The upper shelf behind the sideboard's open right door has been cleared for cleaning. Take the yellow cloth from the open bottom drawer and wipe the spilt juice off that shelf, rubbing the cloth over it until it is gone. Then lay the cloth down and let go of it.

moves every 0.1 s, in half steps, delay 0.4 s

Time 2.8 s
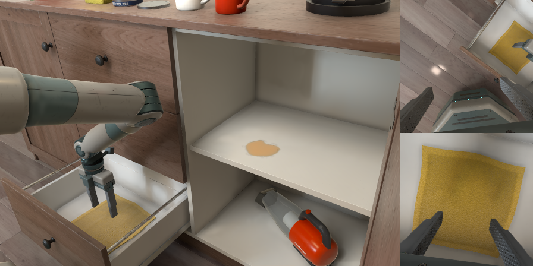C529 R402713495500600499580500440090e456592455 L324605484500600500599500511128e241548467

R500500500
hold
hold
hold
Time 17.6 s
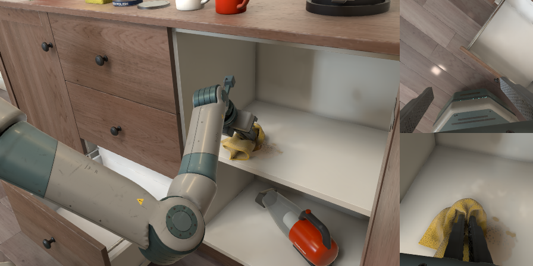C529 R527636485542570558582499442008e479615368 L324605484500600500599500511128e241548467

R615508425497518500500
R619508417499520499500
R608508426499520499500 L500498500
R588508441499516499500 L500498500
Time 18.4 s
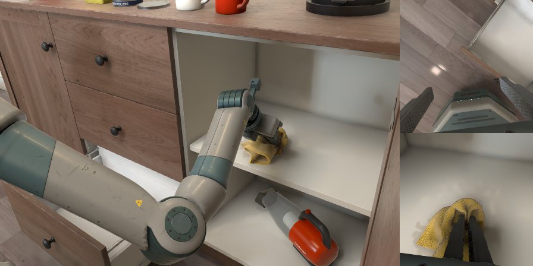C529 R547636473546570554576501435008e480613364 L324605484500600500599500511128e241548467

R398510596500482503500
R393510599500480503500 L499500499
R401510591500482503500 L497500500
R418510576499484504500
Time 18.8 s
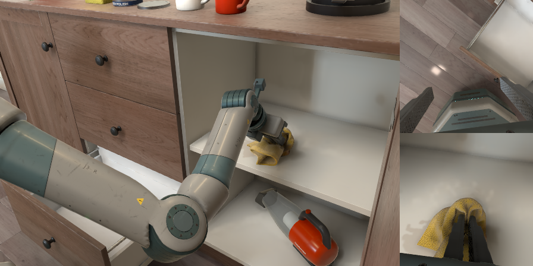C529 R548636475547570553576499435008e481612365 L324604484500600500599500511128e242548467

R446510548 L500498500
R469510526 L501498499
hold
hold
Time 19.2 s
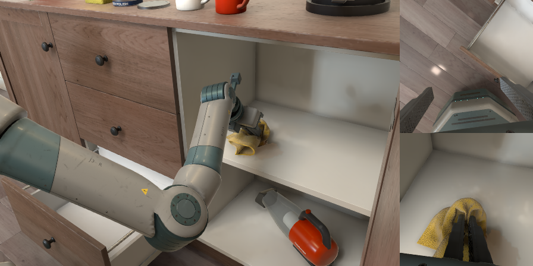C529 R532636491542570558582499442008e481613374 L324605484500600500599500511128e241548467

hold
hold
R504510496
R521510484500502503500
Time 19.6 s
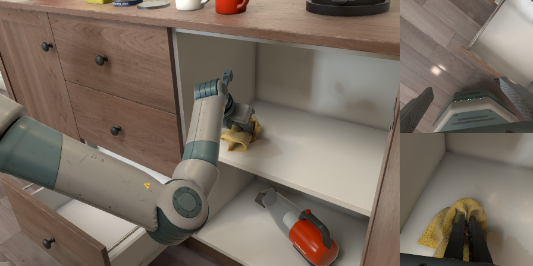C529 R529636494540570559583499444008e481613376 L324605484500600500599500511128e241548467

R549510467500506503500
R583510446499512501500
R608512429497516500500 L499498499
R622512417497520500500 L501498499
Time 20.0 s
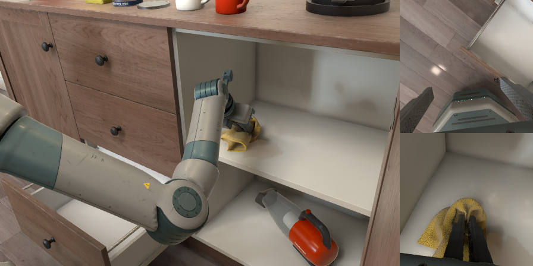C529 R529636494539571559583500445008e481613376 L324605484500600500599500511128e241548467

R618512419497520500500
R602512429497518500500
R566512461
R520512497496504499500
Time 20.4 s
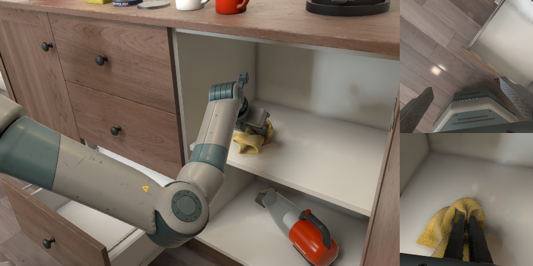C529 R540636487542570558580501440008e481612373 L324605484500600500599500511128e241548467

R471512536496496499500
R435510565497490500500
R407510588499484501500
R391510598499482504500
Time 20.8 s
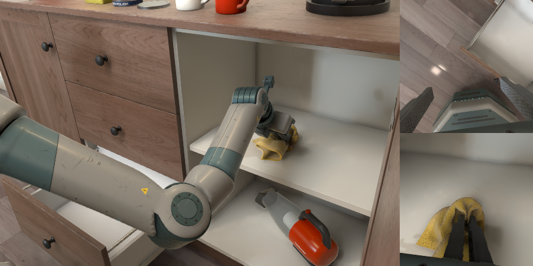C529 R555636478546570554575502434008e483610371 L324604484500600500599500511128e242548467

R393510596499480504500
R407508585500482503500
R440508556
R482508516500496503500 L501498499
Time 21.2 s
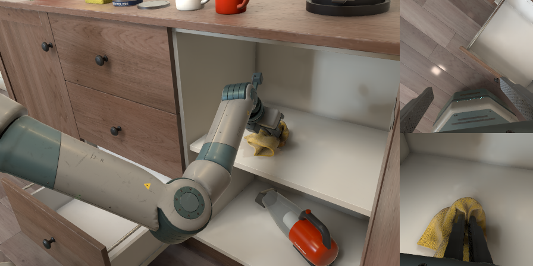C529 R544636489544570556579500439008e483610376 L324605484500600500599500511128e242548467

R521508484500502503500
R549508461499506501500
R570510445497512500500
R584510434497514500500
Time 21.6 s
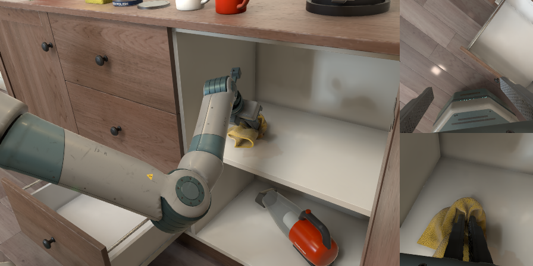C529 R534636500540570559583500444008e482611382 L324605484500600500599500511128e241548467

R595512422497516500500
R603512416497518500500
R606512413497520500500
R606512416496520499500 L497498500
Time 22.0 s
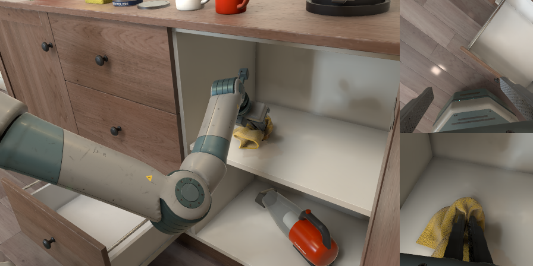C529 R542636494541570558581501441008e483610379 L324604484500600500599500511128e241548467

R605514418496520499500
R603514419494520500500
R599514421496520501500
R592512425497518500500
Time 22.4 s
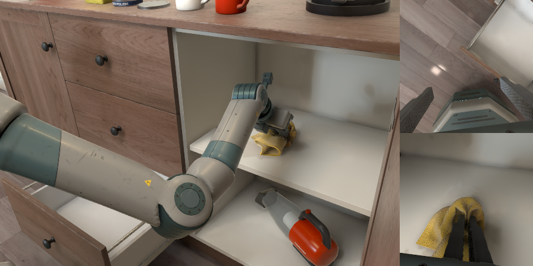C529 R556636483545570555576502435008e483609375 L324604484500600500599500511128e242548467

R580512432497516500500
R568514441496514499500 L500500497
R552514455496512499500
hold
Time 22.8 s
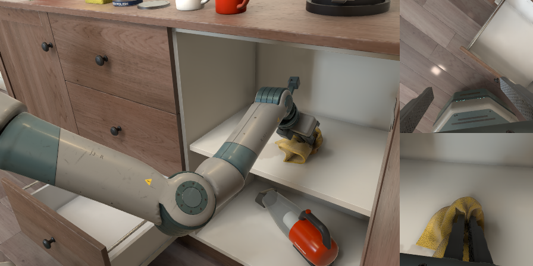C529 R574636470550571550569502428008e485606373 L324604484500600500599500511128e241548467

R517514483496506501500
L500498500
hold
hold
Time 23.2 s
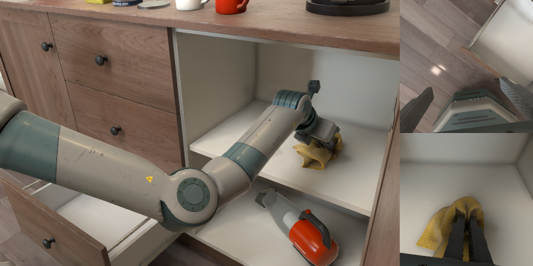C529 R582636463553570547566501424008e486604373 L324605484500600500599500511128e241548467

R500502497499502501540
R500502494497502500540
R497490492497502500540
R489474489499502499531
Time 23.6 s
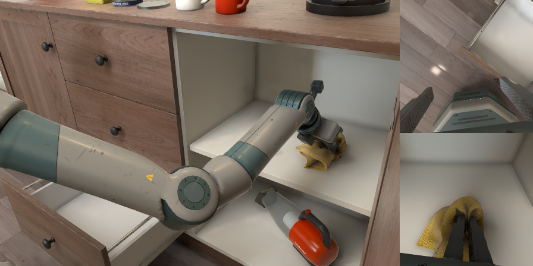C529 R583637463554571546565501424008e487603374 L324605484500600500599500511128e241548467

R473454482501500496500
R459438471504498493500
R443430453507498490500
R432432432507498490500
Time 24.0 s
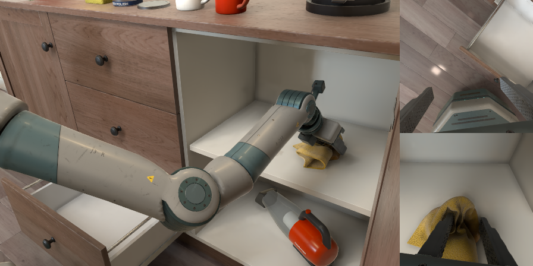C529 R584636461554571546564501423064e487603373 L324605484500600500599500511128e242548467

R422444416
R417456408503500494500
R414466405
R412474404
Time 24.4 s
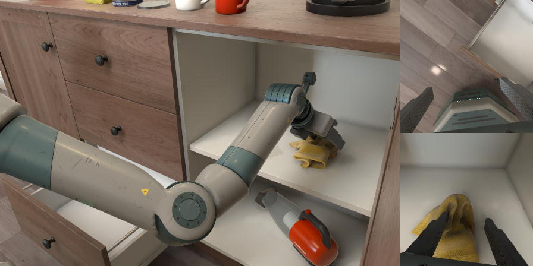C529 R577627457556568547565500424071e485606367 L323604484500600500599500511128e241548467

R411478402
R411482402
R419484411e446518420
R428486422
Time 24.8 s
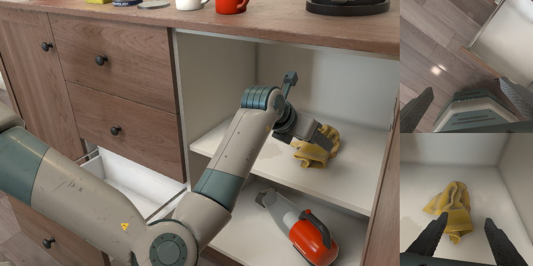C529 R564620443559565549565499424071e477613353 L324604484500600500599500511128e241548467

R442488439
R455490454
R474494472
R487496485
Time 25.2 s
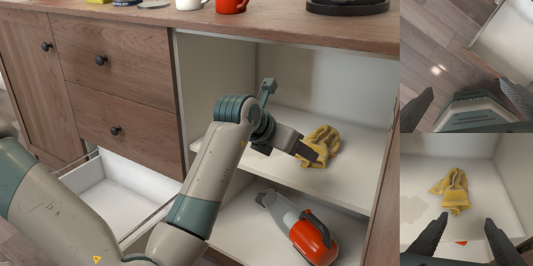C529 R551617428559565548564499423071e468618339 L324604484500600500599500511128e241548467

hold
hold
hold
hold
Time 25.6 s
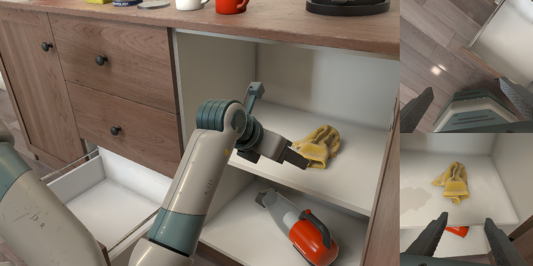C529 R544616420559565548565499424071e462619331 L324605484500600500599500511128e241548467

hold
hold
hold
hold
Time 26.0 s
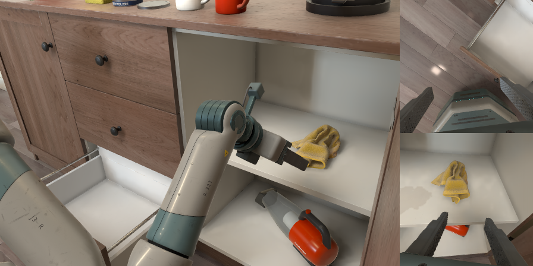C529 R544616420558565548565499424071e462619331 L324605484500600500599500511128e241548467

hold
hold
hold
hold
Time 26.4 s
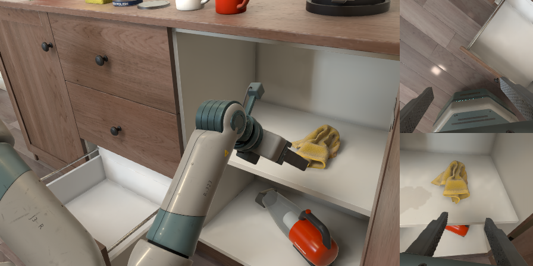C529 R544616420558565548565499424071e462619331 L324605484500600500599500511128e241548467

hold
hold
hold
hold
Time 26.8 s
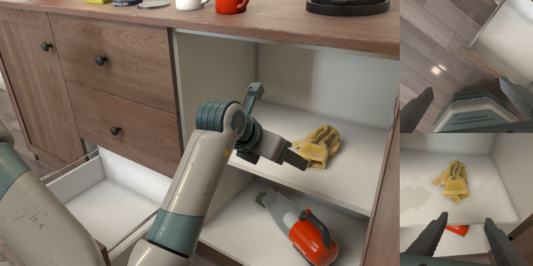C529 R544616420558565548565499424071e462619331 L324605484500600500599500511128e241548467

hold
hold
